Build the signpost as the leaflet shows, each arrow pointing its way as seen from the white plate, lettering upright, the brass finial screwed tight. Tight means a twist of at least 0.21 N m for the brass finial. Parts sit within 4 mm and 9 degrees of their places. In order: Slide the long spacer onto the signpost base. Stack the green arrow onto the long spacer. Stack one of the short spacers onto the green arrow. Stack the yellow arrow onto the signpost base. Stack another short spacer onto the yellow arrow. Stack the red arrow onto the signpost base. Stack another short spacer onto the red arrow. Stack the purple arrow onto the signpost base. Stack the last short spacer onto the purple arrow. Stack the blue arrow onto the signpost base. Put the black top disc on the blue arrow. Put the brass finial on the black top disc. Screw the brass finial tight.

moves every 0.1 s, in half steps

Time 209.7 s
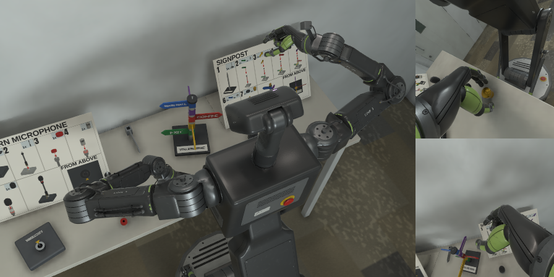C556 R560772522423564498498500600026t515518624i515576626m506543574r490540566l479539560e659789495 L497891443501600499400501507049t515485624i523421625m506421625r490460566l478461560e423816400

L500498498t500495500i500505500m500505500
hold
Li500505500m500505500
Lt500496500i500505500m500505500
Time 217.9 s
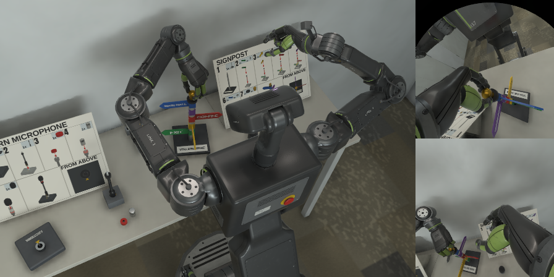C556 R561772522423564498498500600026t515518624i515576626m506543574r490540566l479539560e659789495 L502823511500600501427499568020t516473624i523438625m506437625r490458556l478458550e456787464

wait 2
Lt501487497i500506499m500506498
Lt500496499i500502499m500502499
Lt500501500i500499500m500499500
L497500497500496500500t500503500i499497500m500497500
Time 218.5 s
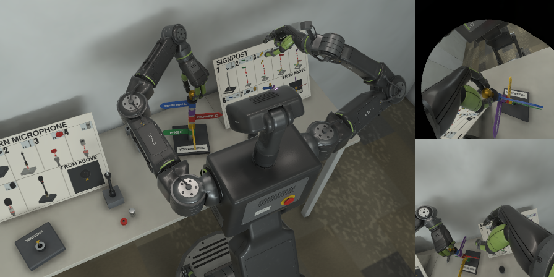C556 R560773522423564498498500600026t515518624i515576626m506543574r490540566l479539560e660789495 L501823511500600500428500569022t515474624i524437625m506436625r490458556l478458550e457786464

L497498497500476500500t500505500i499495500m500495500
L500496498500452500500t500507500i500491500m500491500r500500503l501502504
L500496498500424498500t500503500i500493500m500493500r500501504l500501503e443500458
L500496498500402498500m500496500r500502507l501502505
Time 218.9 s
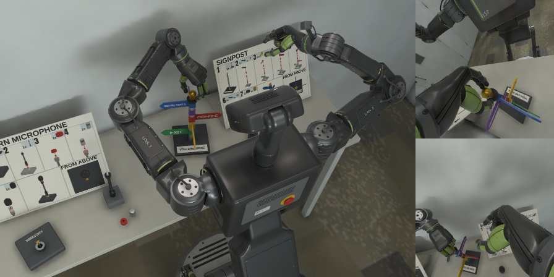C556 R560773523423564498498500600026t515518624i515576626m506543574r490540566l479539560e659789495 L501823512499600500408500540037t515480624i523428625m506428626r490458558l478460553e450787459

L499496496500392500500i500499500r500501504l500501503
L499496496502392500500m500501500r500500504e439480432
L500496498502398500500r500500502l500500502
L502496498502404498500r500500502e469448446
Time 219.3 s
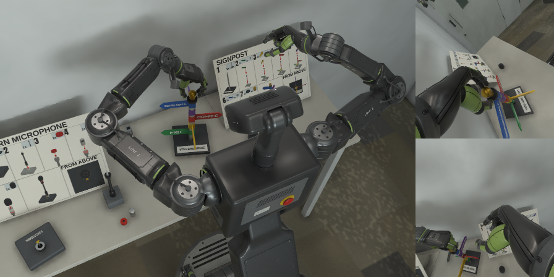C556 R560772522423564498498500600026t515518624i515576626m506543574r490540566l479539560e660789495 L501823511498600499408498461036t515479624i523427625m506428626r490459564l478461557e436783444

L502496498503412497500r500500502l501500502
L500496498502418500500
L499498496500420500500r500501501l500500502e509444486
L499498496500420500500l500500501
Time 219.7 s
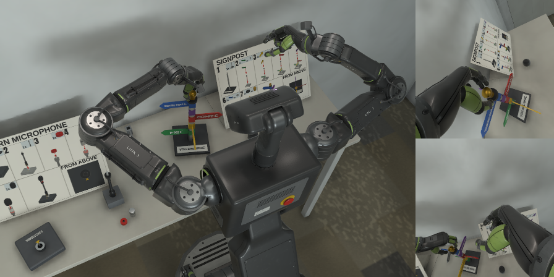C556 R560773522423564498498500600026t515518624i515576626m506543574r490540566l479539560e660789495 L501823511499600499449498414036t515479624i523427625m506428626r490459566l479461559e435770438

L500498498502420500500e524464513
L500498498502418500500e525488529
L500498498500406500500
L500498498500398500500
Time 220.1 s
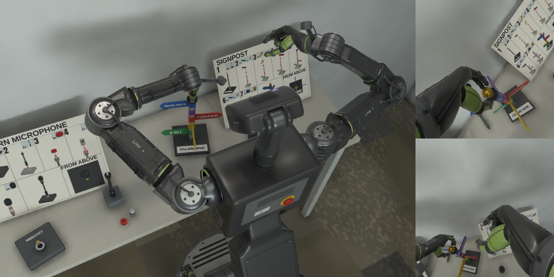C556 R560773522423564498498500600026t515518624i515576626m506543574r490540566l479539560e660789495 L501823511500600499512499401036t515479624i523427625m506428626r490460566l478461559e442764443

L500496500500394500500
L500498498500390500500e584474563
L499498496500390500500e593472557
L499498496500390502500
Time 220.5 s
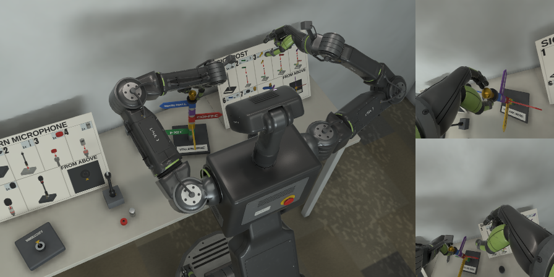C556 R561773523423564498498500600026t515518624i515576626m506543574r490540566l479539560e660789495 L501823512500600500581499441036t515479624i523427625m506428626r490460566l478461559e459757455

L499498494498390500500e586494546
L499498494498392500500e580496537
L499498496500414500500e551518533
L501498496500438500500e521540530
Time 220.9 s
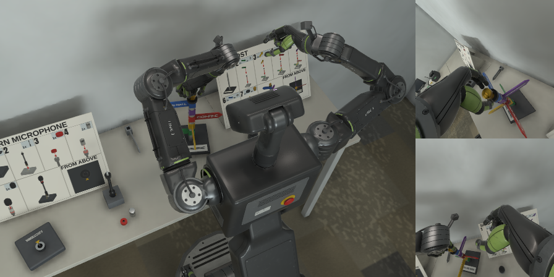C556 R561772522423564498498500600026t515518624i515576626m506543574r490540566l479539560e659789495 L501823512499600500599501514036t515479624i523427625m506428626r490460566l478461559e474758464

L499500496500468500500
hold
hold
L501496496500500498500
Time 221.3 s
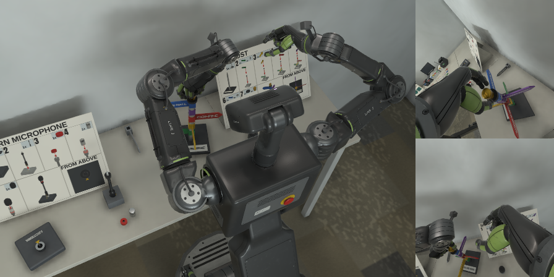C556 R560773522423564498498500600026t515518624i515576626m506543574r490540566l479539560e659789495 L501823512499600499596501528036t515479624i523427625m506428626r490460566l478461559e474762466

hold
L498498498500500500500
Lt500495500i500505500m500505500
L501500496e498510502
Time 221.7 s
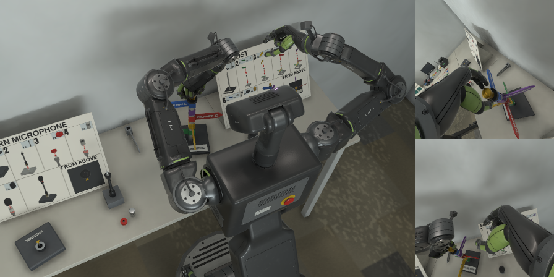C556 R560773522423564498498500600026t515518624i515576626m506543574r490540566l479539560e660789495 L501823512500600499596501528034t515478624i523428625m506429626r490460566l478461559e474762466

L503500495i500505500m500506500e497516505
L501500496t500496500i500505500m500506500
L499498496500502500500t499496500i500505500m500506500
Lt499496500i500505500m500501500
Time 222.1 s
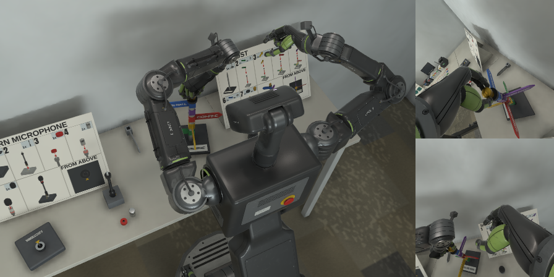C556 R560772522423564498498500600026t515518624i515576626m506543574r490540566l479539560e659789495 L501823512500600499596501528023t515473625i523434626m506436626r490460566l478461559e474764466

Lt500498499i500501499m500502498
Lt500493498i500503499m500504498r500499498l501500499
L500500498500504500500t501490497i499504498m500506497r500500497l501500497
L500498498500522500500t500493498m500504499r500500497e500478490
L499498496502546500500t500493499m500505499r500500497l501500497e499452476
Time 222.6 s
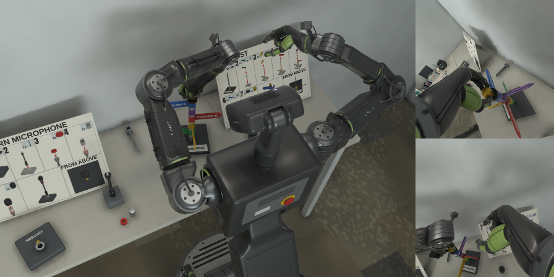C556 R560773522423564498498500600026t515518624i515576626m506543574r490540566l479539560e659789495 L501823512500600499598501520022t516472624i523435625m506436625r490460563l479461557e473762465

L499498496502574500500t500492498i500505499r500500497e485442462
L499498496500598498500r500500497l500500498
L499498496498608498500r500500497l500500498
L497498497500608500500t500491498i499506499m500506498l500500498
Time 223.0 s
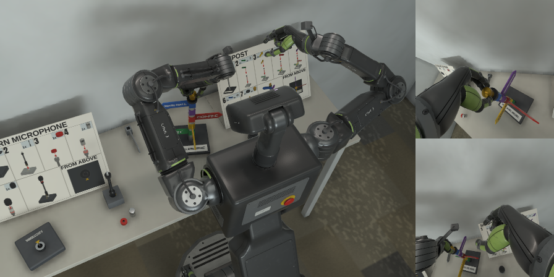C556 R561772522423564498498500600026t515518624i515576626m506543574r490540566l479539560e659789495 L501823511500600498589499454021t516471624i524435625m506436626r490460560l479461554e464754456

L499498496500610500500t500490498r500499497l500499498
L499498496500608500500l500499498e415524444
L499498496500606498500
L499500496500604498500t500490497r499499499l500499499e426542447
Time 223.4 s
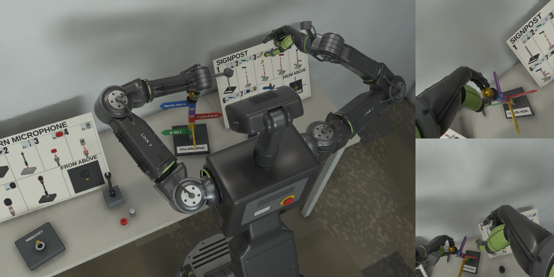C556 R560773522423564498498500600026t515518624i515576626m506543574r490540566l479539560e660789495 L501823511500600498525498403021t516471624i524435626m506436626r490459557l479460552e446759444

L499500496502596498500
L499498496500586498500
L499498496500580498500i499506498m500507497r500498499
L499498496500576498500e482538494
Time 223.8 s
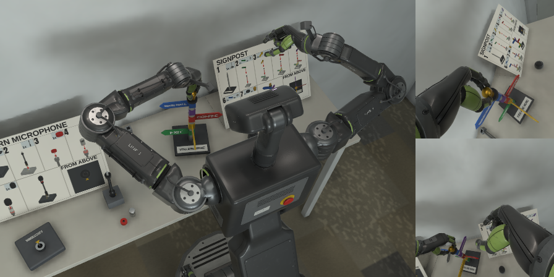C556 R560773523423564498498500600026t515518624i515576626m506543574r490540566l479539560e660789495 L501823511499600499458499409021t516471624i524435626m506436626r490458556l478459551e436768438

L499498496500576498500
L499498496500578500500e499546521
L499498496498584500500
L499498496498590500500
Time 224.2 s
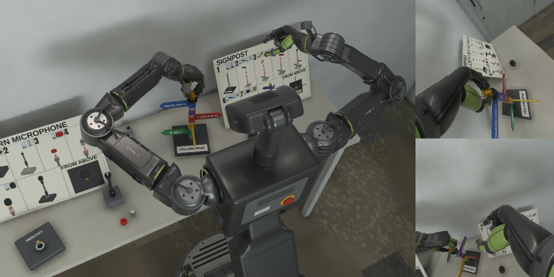C556 R560772522423564498498500600026t515518624i515576626m506543574r490540566l479539560e660789495 L501823512499600499414499449021t516471624i524435625m506436625r490457556l478459551e435778442

L500498498500598500500e538538559
L499498496500606500500
L499498496500608500500
L500498498500608500500t499493499i499504499m500504499e582508571
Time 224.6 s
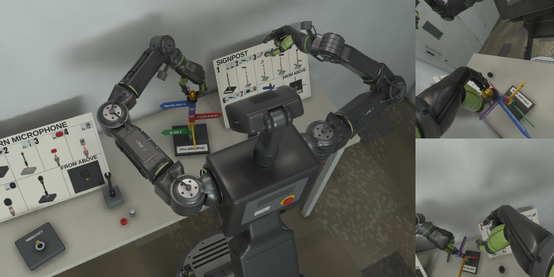C556 R560773522423564499498500600026t515518624i515576626m506543574r490540566l479539560e660789495 L501823512500600499403500525021t516472624i524436625m506436625r490457556l478459551e447785456

L499498496500588500500t499492498
L499498496500564502500t499491498i499505499m500505499
L497498497500536502500t499489497m500506498
L497498497500512502500
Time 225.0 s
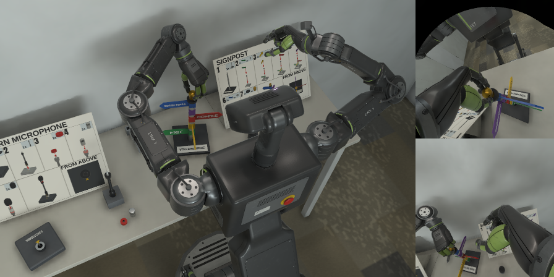C556 R560773522423564498498500600026t515518624i515576626m506543574r490540566l479539560e660789495 L502823512501600499427501568021t516472624i524436625m506437626r490457556l478459551e458785465

Lt499491498i499504499m500504498
Lt499493498
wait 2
Lt500496499i500502499m500502499
Lt500499500i500501500m500501500
L498498498500498500500t500502500i500498500m500498500
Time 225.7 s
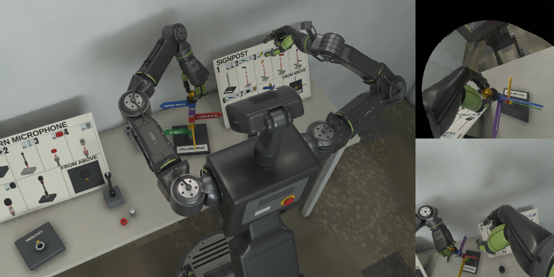C556 R560773522423564498498500600026t515518624i515576626m506543574r490540566l479539560e660789495 L501823512500600499428500569022t516473624i524435625m506436626r490457556l478459551e459785465

L498498498500494500500t500504500i500496500m500496500
L499500496500478500500t500507500i500493500m500492500r500501502l500501502e483496488
L499500496500454500500t499505500i500494500m500492500r500502504l500501503
L497498497502426500500m500496500r500501503
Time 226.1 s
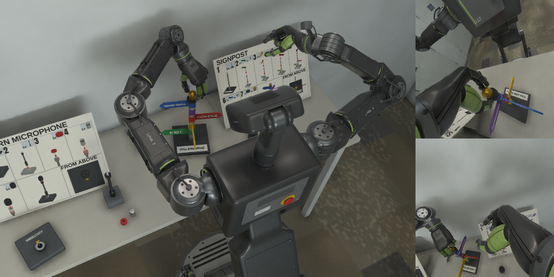C556 R561773523423564498498500600026t515518624i515576626m506543574r490540566l479539560e659789495 L501824512499600499416500555035t516478624i524428626m506428626r490458558l478460553e454784462

L497496495502404500500i500499500r500501506l501501505e424496437
L497496495500394500500
L499496496502392500500r500500504l501501504e439476430
L501498496502400498500r500500502l500500502
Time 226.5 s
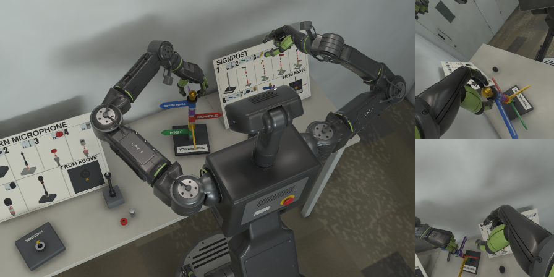C556 R560772522423564498498500600026t515518624i515576626m506543574r490540566l479539560e660789495 L501824512498600499402498481037t515479624i524427625m506427626r490459564l479461558e439782448

L501498496502404498500r500500502l500500502e471446443
L502496498502410500500
L499496496502418500500r500501501
L499498496502422500500e514432480
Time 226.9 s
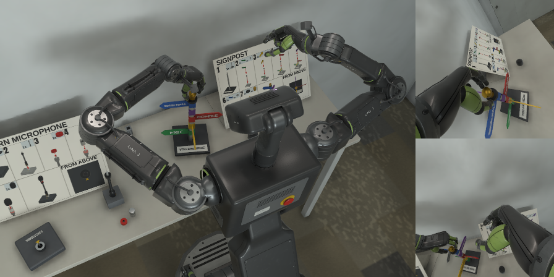C556 R560772522423564498498500600026t515518624i515576626m506543574r490540566l479539560e660789495 L501824511499600499436498423037t515479624i524427625m506427626r490459566l478461560e435769438

L499498496502424500500
L501498496500422500500
L501498496500420498500e528480524
L500498498500408500500
